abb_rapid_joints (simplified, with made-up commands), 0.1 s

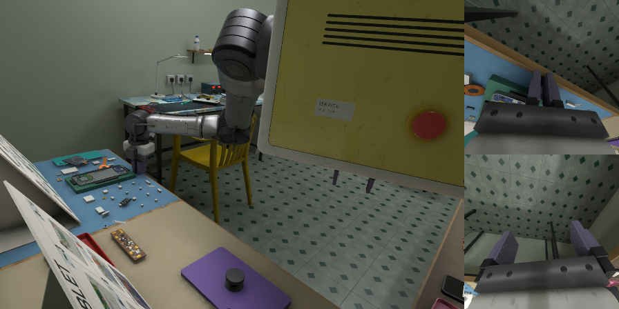R joints 81 18 -116 99 -104 64 -94, 448 -34 908, 0 0 -100, 0 -100 0, 94. L joints 50 12 103 91 -51 -88 -107, 231 661 862, 0 1 -100, 3 -100 -1, 8. Torso joints 445. Base. Camera -499 28 1310, 87 34 -37, 40 -91 9
T_ROB_R: MoveAbsJ [80.9,17.6,-115.7,98.6,-104.2,63.7,-93.7], v10, fine, tool0;
T_ROB_R: g_MoveTo 94.0;
T_ROB_L: MoveAbsJ [49.8,12.1,103.2,90.8,-50.7,-87.7,-106.7], v10, fine, tool0;
T_ROB_L: g_MoveTo 8.2;
Set_torso [445.2];
Set_base [0.0,0.0,0.0];

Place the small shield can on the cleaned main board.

T_ROB_R: MoveAbsJ [80.9,17.7,-115.7,98.7,-104.2,63.7,-93.7], v10, fine, tool0;
T_ROB_L: MoveAbsJ [49.9,10.3,103.4,92.8,-50.5,-87.9,-107.0], v80, fine, tool0;
T_ROB_L: g_MoveTo 9.3;
Set_base [0.0,0.1,0.0];
